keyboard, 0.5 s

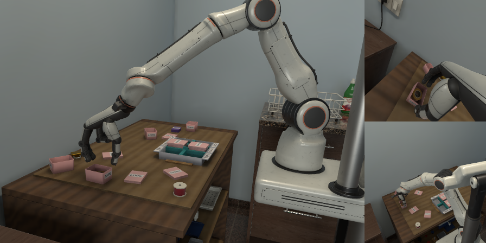R -254 367 913, 1 100 0, -94 1 33, 70, tips 21 21 177, 34 112 178, 9 112 178, -14 57 93, -31 55 84. Base. Camera 459, 1 25 97, 100 -4 0

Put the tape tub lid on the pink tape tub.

> d19 w48 z4 thumb 0 -1 0 index 0 2 0 middle 0 2 0
